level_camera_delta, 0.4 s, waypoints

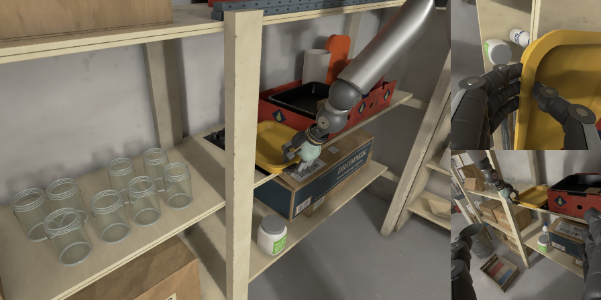R 848 308 819, -98 17 7, 9 13 99, 126, tips 0 -75 145, 23 74 147, 0 74 147, -23 74 147. L 202 523 774, -31 87 39, -55 -50 67, 6, tips 0 13 145, 23 -9 147, 0 -10 147, -23 -10 146. Camera 1568, 0 52 86, 100 1 0

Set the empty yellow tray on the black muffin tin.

R500500500 L500500500500500500504t500502500i500497500m500498500r500498500
